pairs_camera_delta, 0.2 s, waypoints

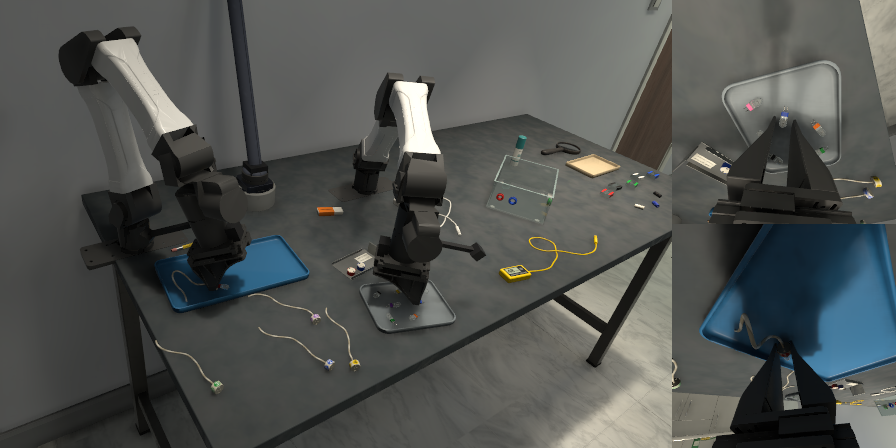R -229 109 927, 26 82 50, 6 -53 84, 16. L 156 138 964, -13 83 54, -15 52 -84, 22. Camera 634, 12 -84 -54

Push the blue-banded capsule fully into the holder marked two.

R: position x=+1 y=+1 z=+0 rotation rx=+0.4 ry=+0.4 rz=-0.3 grip=-4 | L: position x=+0 y=+0 z=+0 rotation rx=+0.1 ry=+0.0 rz=-0.2
